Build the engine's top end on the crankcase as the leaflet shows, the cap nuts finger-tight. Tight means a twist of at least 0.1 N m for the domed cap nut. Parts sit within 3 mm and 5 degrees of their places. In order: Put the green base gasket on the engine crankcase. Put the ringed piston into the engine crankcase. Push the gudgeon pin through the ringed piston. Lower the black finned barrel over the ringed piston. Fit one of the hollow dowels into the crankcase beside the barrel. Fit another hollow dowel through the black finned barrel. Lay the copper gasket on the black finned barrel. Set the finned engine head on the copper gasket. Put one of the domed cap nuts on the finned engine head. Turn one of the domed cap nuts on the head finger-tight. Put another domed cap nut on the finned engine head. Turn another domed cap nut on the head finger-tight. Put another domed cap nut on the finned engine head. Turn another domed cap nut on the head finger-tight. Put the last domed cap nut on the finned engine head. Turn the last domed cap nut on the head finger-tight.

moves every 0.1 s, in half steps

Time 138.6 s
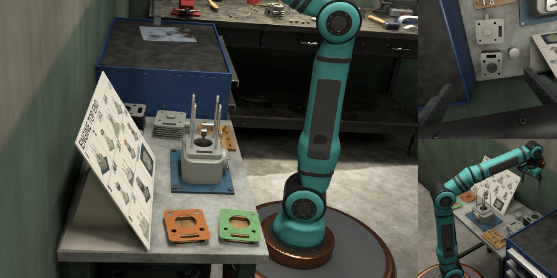C527 R468591621500600500514500401110

R502498498
R513500485
R530506464
R554512435
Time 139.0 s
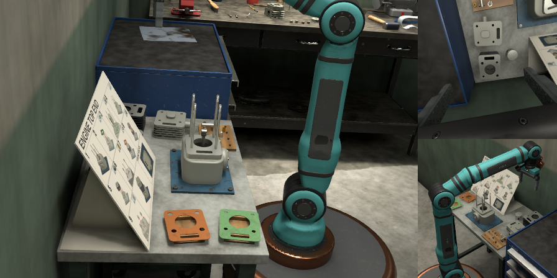C527 R471592618500600500514500401110

R575518409
R588522391
R593524384
R593524384
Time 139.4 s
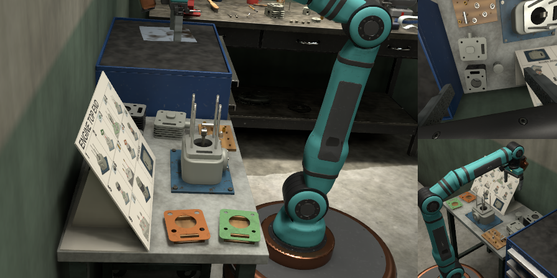C527 R486597599500600501514501401110

R595526384
R595526384
R595526382
R593524382
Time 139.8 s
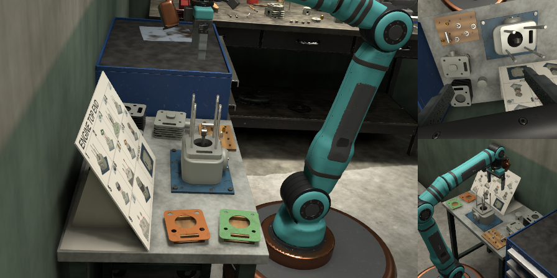C527 R503602577500600501514501401110

R593524382
R593524384
R592524388
R580522401
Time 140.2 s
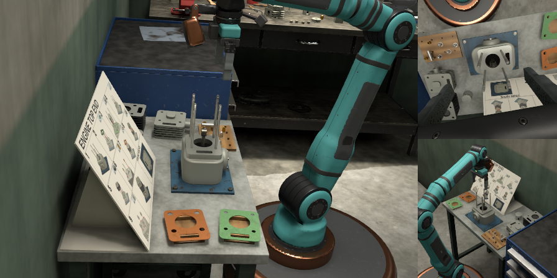C527 R520606557500600501514501401110

R564516422
R541508449
hold
hold
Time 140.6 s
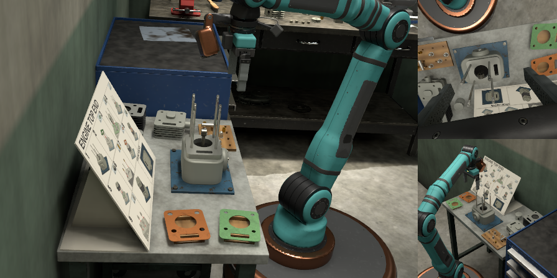C527 R527608548500600500514500401110

hold
hold
R502500500
hold
R502496496500498502500
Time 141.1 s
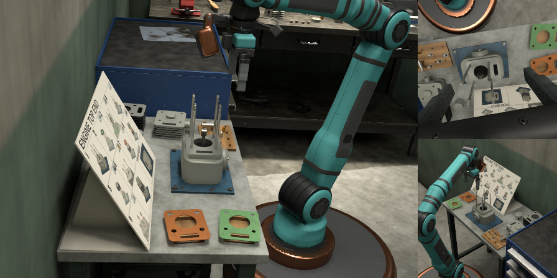C527 R527608548500600500514500401110

R503484482498494504500
R504480462493488510500
R504492434483480523500
R503512414472472538500
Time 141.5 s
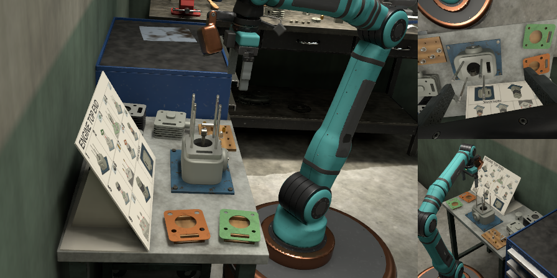C527 R527606542494600496521497402110

R502528404465466548500
R502538404463460552500
R504548402467454550500
R506560399475448546500
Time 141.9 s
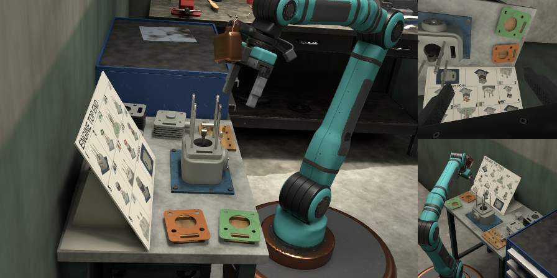C527 R527613525469591472546488412110

R510572399490440537500
R512584401504436530500
R513594407514436527500
R513602413519436523500
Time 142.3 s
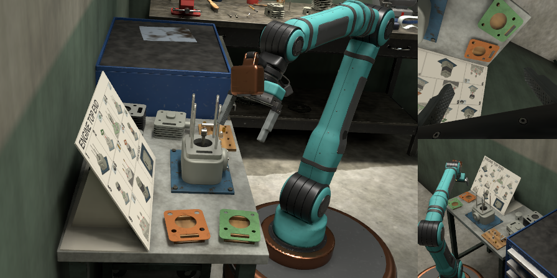C527 R528627507465584458577500436110

R514606427531438510500
R515606441542444498500
R515602457553452483500
R516596471557458475500
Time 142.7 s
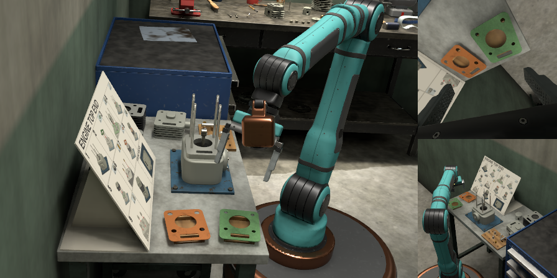C527 R531646496477592468594513469110

R515594483556462471500
R511592489550468471500
R510582495535476478500
R506562500521484487500
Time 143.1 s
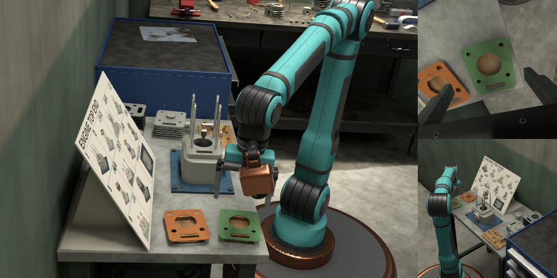C527 R533663493497600496600502492110

R504534504
R502512504502496498500
R502500502
hold
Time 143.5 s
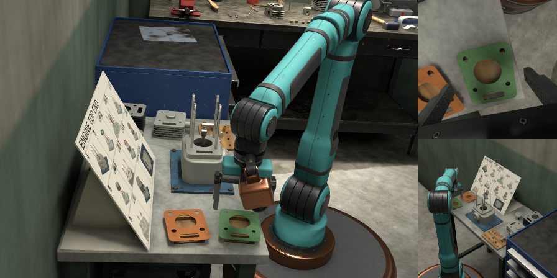C527 R533668493500600500600500496110

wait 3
R502496502
hold
hold
R502496504
hold
hold
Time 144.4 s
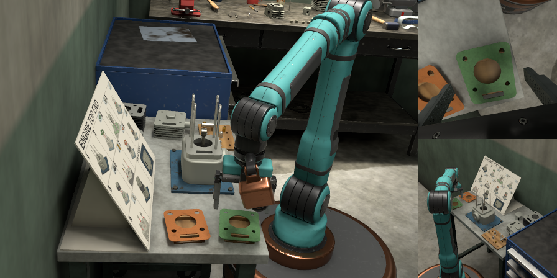C527 R533668493500600500600500496110

R502500502
R502514502
R502528502
R500538502
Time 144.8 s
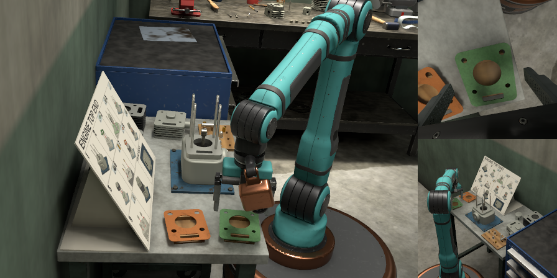C527 R533670493500600500600500496110

R500538500
R500534502502502500500
R502526502
R502514502
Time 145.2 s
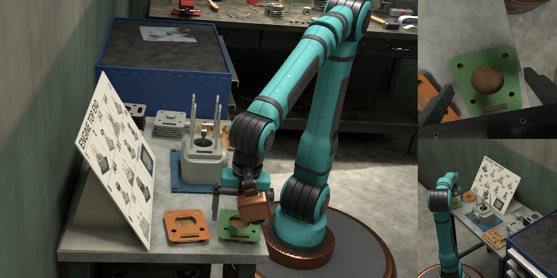C527 R533677493500600501600500495110

hold
hold
hold
R500498502498500500497
hold
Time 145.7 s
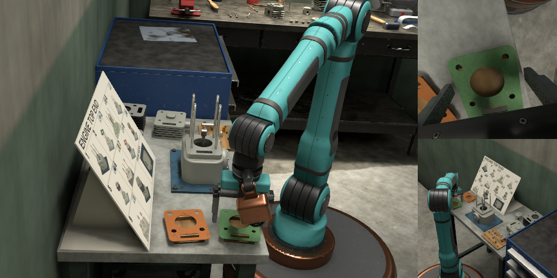C527 R533678493500600500600500495109

R502498502500500500497
R502498502500500500497
R502498500500500500497
R500496502500500500497
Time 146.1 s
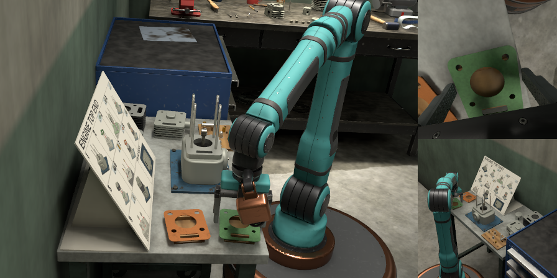C527 R533678493500600500600500495103

R502496502500500500497
R502496502500500500497
R502498502500500502497
R500498502500500502497
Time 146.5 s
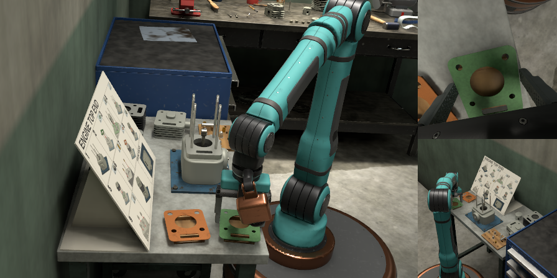C527 R533678493500600500600500495097

R500498502500500500497
R500498502500500500497
hold
R502498502500500500497
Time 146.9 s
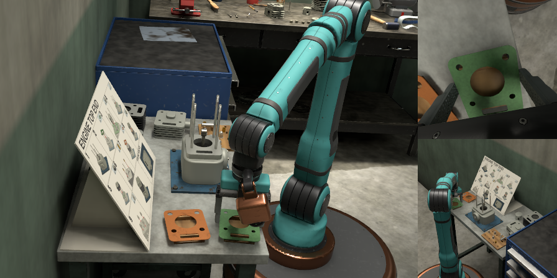C527 R533678493500600501600500495096

R502484502500498500497
R502460502500498500497
R498424508498498500497
R495392518500498500497
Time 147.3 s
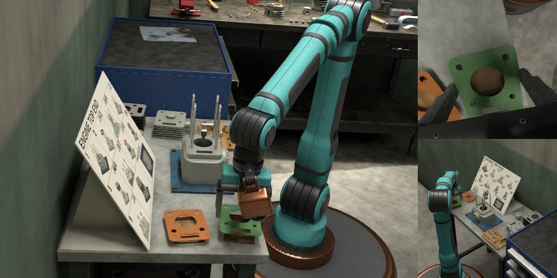C527 R533672493500600500600500496095

R488374535500498500497
R483368549500496500497
R476374566500496500497
R473378578500494500497
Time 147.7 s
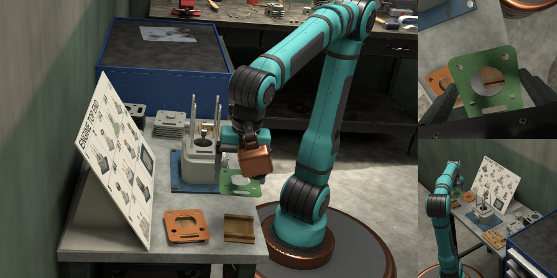C527 R530649501500600500600500498095

R467388588502494500497
R464396596502494500497
R460408605502494500497
R459418613502494502497
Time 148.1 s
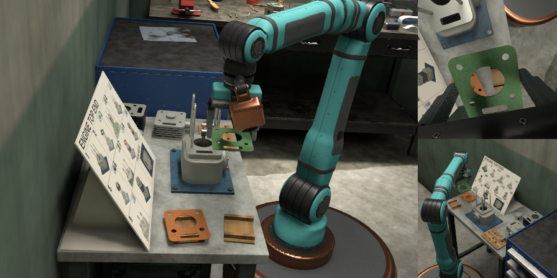C527 R524630518501600500600499502095

R457430619502494502497
R455444625502496502497
R454464629502496500497
R456486629502496500497
